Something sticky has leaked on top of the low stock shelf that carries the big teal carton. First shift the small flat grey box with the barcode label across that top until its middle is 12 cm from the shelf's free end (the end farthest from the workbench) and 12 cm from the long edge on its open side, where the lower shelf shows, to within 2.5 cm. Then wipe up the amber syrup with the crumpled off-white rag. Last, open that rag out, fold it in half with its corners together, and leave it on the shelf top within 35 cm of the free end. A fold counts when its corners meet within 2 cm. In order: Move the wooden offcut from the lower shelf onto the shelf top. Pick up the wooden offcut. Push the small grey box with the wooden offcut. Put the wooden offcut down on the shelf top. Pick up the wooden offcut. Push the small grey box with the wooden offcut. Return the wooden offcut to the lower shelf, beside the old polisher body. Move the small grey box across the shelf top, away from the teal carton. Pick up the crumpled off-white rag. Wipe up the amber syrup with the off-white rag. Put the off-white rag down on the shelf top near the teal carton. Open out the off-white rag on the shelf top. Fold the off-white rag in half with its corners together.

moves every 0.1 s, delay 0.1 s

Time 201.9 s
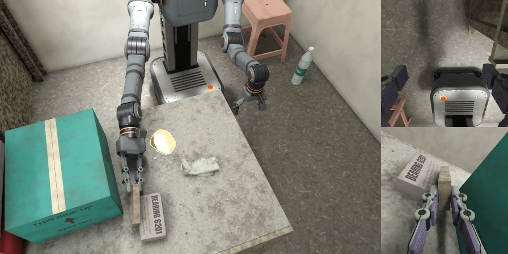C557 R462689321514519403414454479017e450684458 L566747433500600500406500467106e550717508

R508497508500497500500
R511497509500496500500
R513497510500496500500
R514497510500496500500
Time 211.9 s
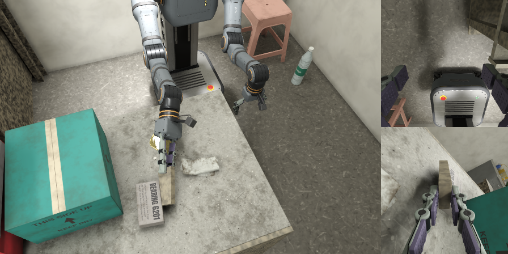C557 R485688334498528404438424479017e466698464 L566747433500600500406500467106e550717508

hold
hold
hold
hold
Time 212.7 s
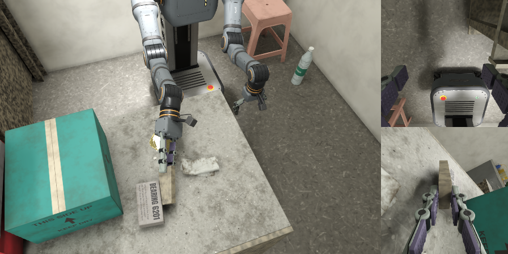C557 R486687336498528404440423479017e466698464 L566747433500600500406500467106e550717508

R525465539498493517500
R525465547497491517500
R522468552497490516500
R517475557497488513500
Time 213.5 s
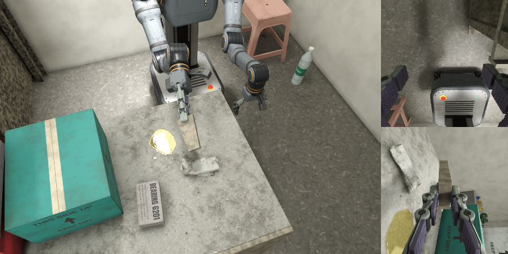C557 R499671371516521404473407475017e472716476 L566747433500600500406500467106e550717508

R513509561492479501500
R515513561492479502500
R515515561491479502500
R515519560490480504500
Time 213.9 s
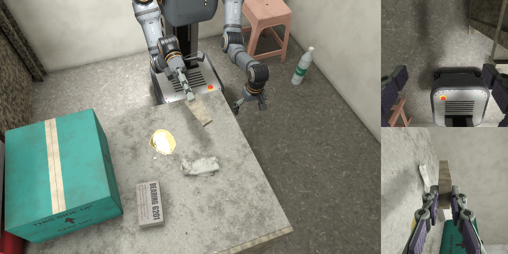C557 R503674392539512409480404479017e467730489 L566747433500600500406500467106e550717508

R513523559489482505500
R510530555488485507500
R507535551488489509500
R502536541488493509500
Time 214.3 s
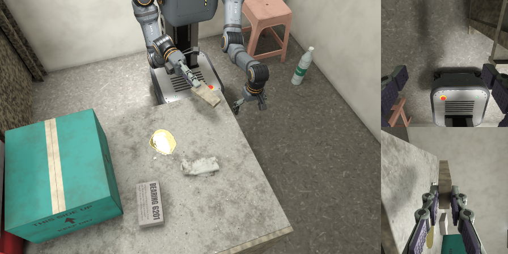C557 R507683412556504417490401489017e461741507 L566747433500600500406500467106e550717508

R498531531490497508500
R497520518493499506500
hold
hold
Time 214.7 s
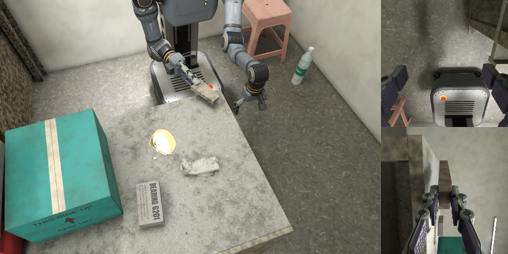C557 R507694423559500419499400500017e458746528 L566747433500600500406500467106e550717508

hold
hold
hold
R500499501500499500500
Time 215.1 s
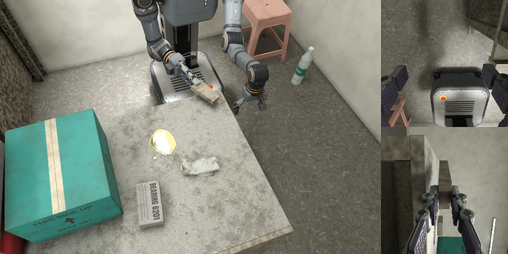C557 R507694423559500419500400500017e458746529 L566747433500600500406500467106e550717508

R500500501
hold
hold
hold
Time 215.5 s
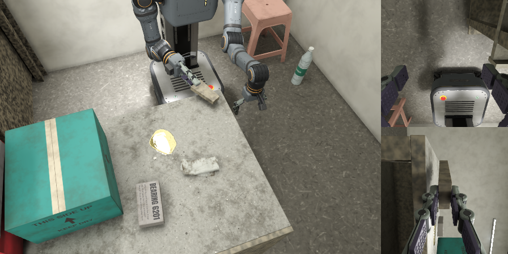C557 R507694422560500420500400500017e456746528 L566747433500600500406500467106e550717508

R500504501
R500509501
R500514501
R500513501499501500521
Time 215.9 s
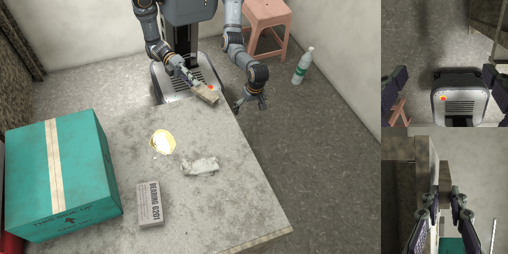C557 R507696423560500420500400500017e456746529 L566747433500600500406500467106e550717508

R500509501
R500504501500500500500
hold
hold
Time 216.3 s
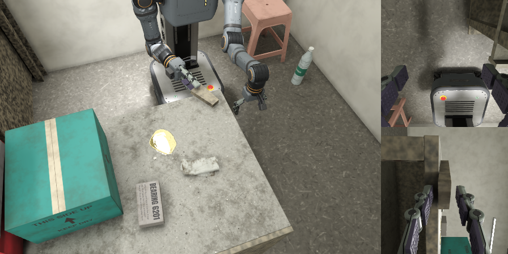C557 R507699423560500420500400500038e455746533 L566747433500600500406500467106e550717508

hold
R500498502500500500504
R497498506
R493499510500500500506
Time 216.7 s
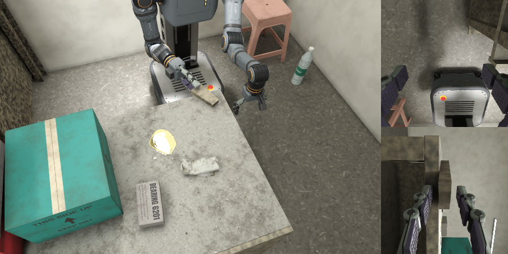C557 R507699423560500420500400500039e455746532 L566747433500600500406500467106e550717508

R490499513
R490499513
R494499510
hold
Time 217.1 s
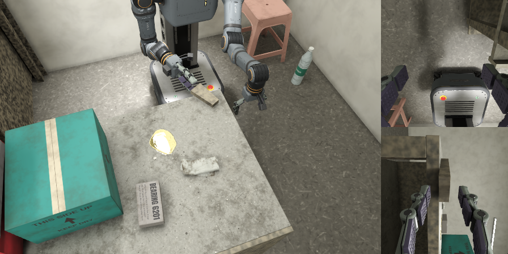C557 R503699427560500420500400500044e448746535 L566747433500600500406500467106e550717508

hold
hold
hold
R499502501503501497503
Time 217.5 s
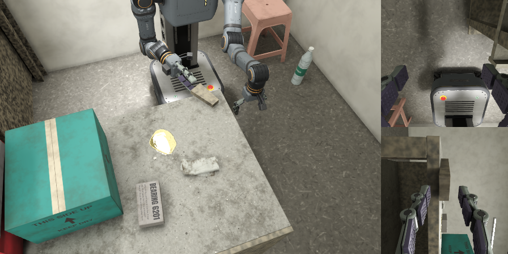C557 R503699427560500420500400500044e447746536 L566747433500600500406500467106e550717508

R498506501508501495505
R497511501513501492500
R497513500516502490504
R496513500518503489500
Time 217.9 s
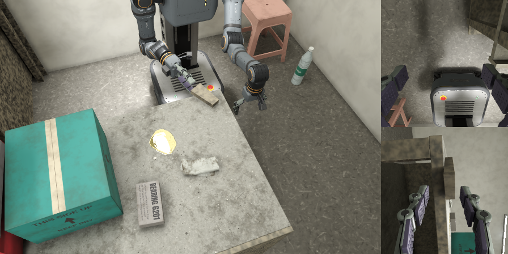C557 R502702427559505420493401489050e446746536 L566747433500600500406500467106e550717508

R496512500519503489503
R496509500519503490500
R497507500519504490504
R498503500519504490500
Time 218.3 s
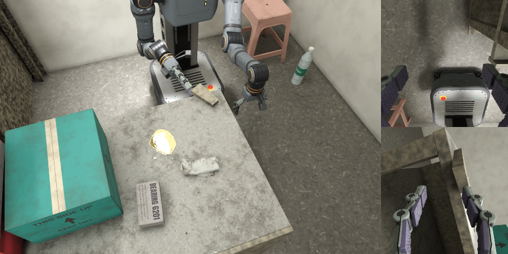C557 R501707427558516420480408467057e444746534 L566747433500600500406500467106e550717508

R499499500519504491503
R499494500519504492500
R499489500519505492504
R500483501520505492500
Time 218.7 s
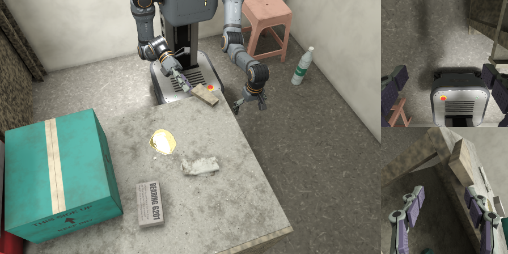C557 R501706427556528422468421448064e446746527 L566747433500600500406500467106e550717508

R500480501520505493503
R499478501520506494500
R499478501520506494500
R501477501519507493500
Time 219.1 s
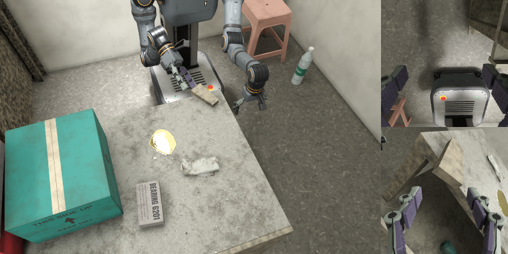C557 R500700427554542427457439433070e451744512 L566747433500600500406500467106e550717508

R502478499519507492500
R505480497518508491500
R506483495518508491503
R510487493517509490500
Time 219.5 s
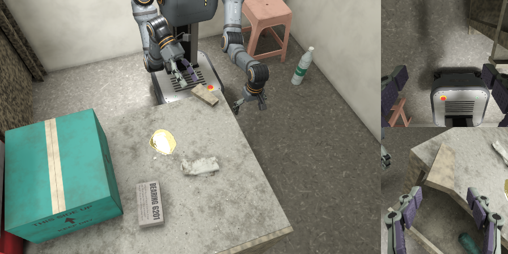C557 R501693426552554434446461426070e458737496 L566747433500600500406500467106e550717508

R512491491516509489500
R515495488515509488500
R516498486515509488500
R516499487513508489500
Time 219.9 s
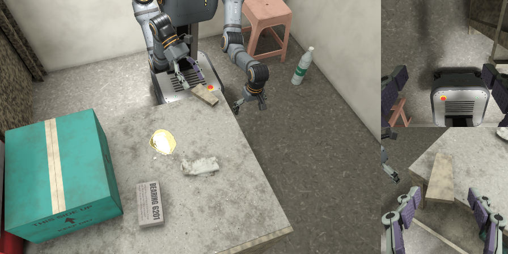C557 R506690422553560439434484427073e466731488 L566747433500600500406500467106e550717508

R513500490510507491500
R508500495506504495500
hold
R501499500500500499500
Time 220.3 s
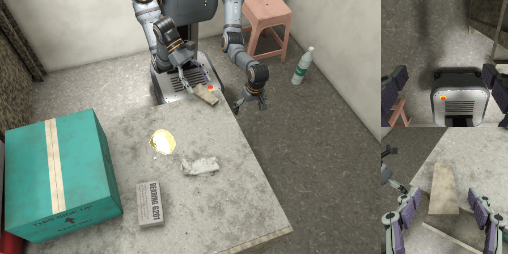C557 R510690419554562443428500431073e469727486 L566747433500600500406500467106e550717508

hold
hold
R500505501500500500496
R501510500500500500493
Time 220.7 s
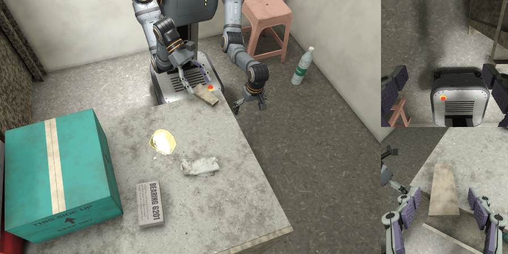C557 R510690419555561443428500431073e469728486 L566747433500600500406500467106e550717508

R502515500
R502514499
hold
R500503500
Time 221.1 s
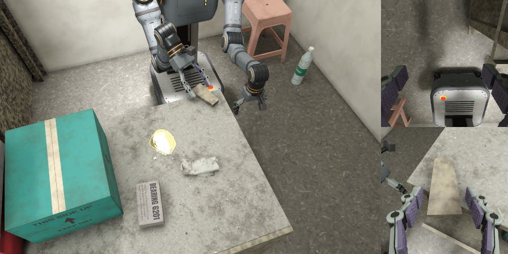C557 R511695418555561443428500431066e469730489 L566747433500600500406500467106e550717508

R500500501
R500499501500500501460
R500499501500500501460
R500499501500500500460
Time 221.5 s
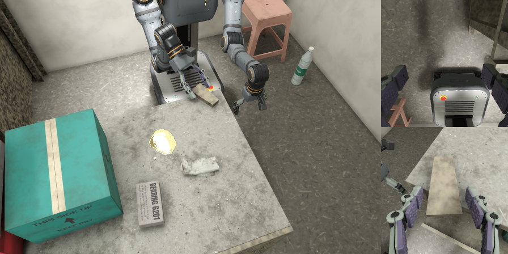C557 R511696418554562443428500431066e469731490 L566747433500600500406500467106e550717508

hold
R500499501500500500460
R500499501500500500460
R500499501500500500490
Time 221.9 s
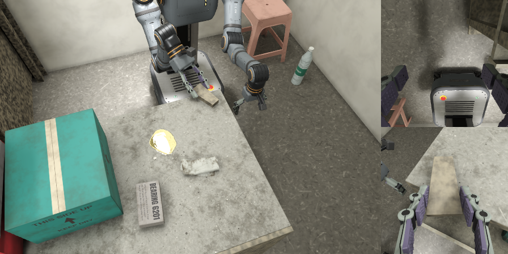C557 R511696418554562443428500431047e469731490 L566747433500600500406500467106e550717508

R500499501500500500490
R500499501500500500490
hold
hold
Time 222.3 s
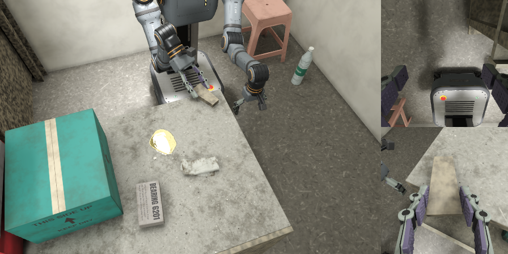C557 R511696418555562443428500431047e469731490 L566747433500600500406500467106e550717508

hold
hold
R493496494495500500500
R485492487490500501500
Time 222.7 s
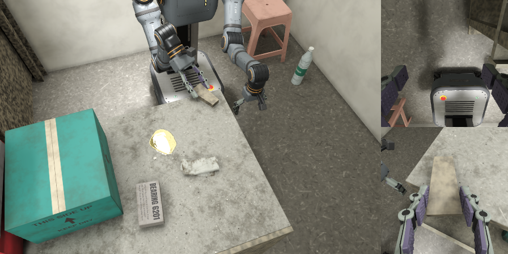C557 R511696418555561443428500431047e469731490 L566747433500600500406500467106e550717508

R475487480484499501500
R469483477481498502500
R463481477480496503500
R458481479482494505500
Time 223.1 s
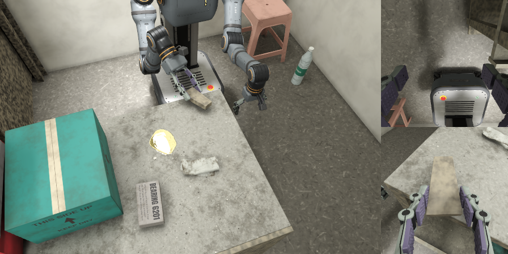C557 R502692411554551433429486431047e454732487 L566747433500600500406500467106e550717508

R451485480489494507500
R445492480498496509500
R441497481507500510500
R439500483512503509500
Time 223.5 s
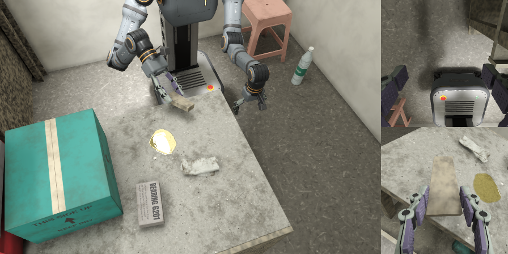C557 R485688403555548432435472429047e420721483 L566747433500600500406500467106e550717508

R438500487516506508500
R437500490517507506500
R437497495518508505500
R437496499519508503500
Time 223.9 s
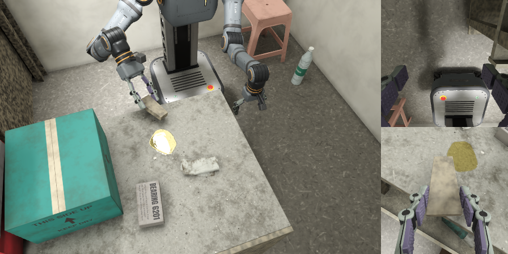C557 R463688397546565440433480428047e404705482 L566747433500600500406500467106e550717508

R438493504519508502500
R438492507519508501500
R439491511517508501500
R439491513517508500500
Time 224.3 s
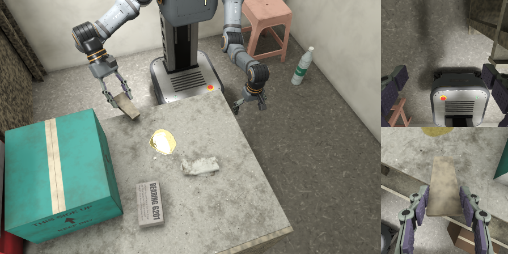C557 R440686398539579453427495432047e397695483 L566747433500600500406500467106e550717508

R439492515516508499500
R440494514515508497500
R439499513513509498500
R440503509511509499500
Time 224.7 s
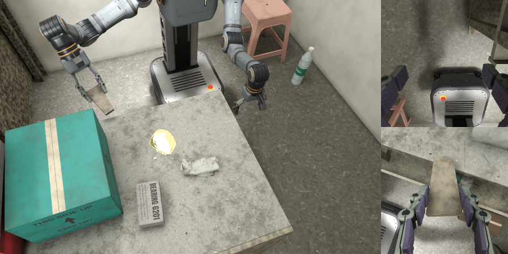C557 R418683402538586465421510440047e392687485 L566747433500600500406500467106e550717508

R441511502507510501500
R443518495503510504500
R445526489500510508500
R447528486498509511500
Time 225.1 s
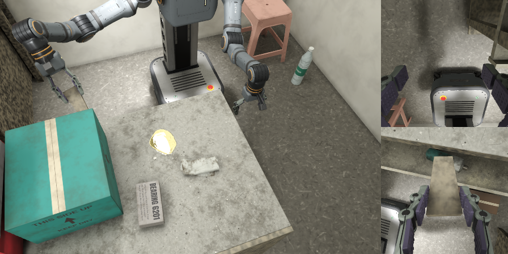C557 R397687402533589468414514450047e390683486 L566747433500600500406500467106e550717508

R454527487498508512500
R464522489498506511500
R479514494498504508500
hold
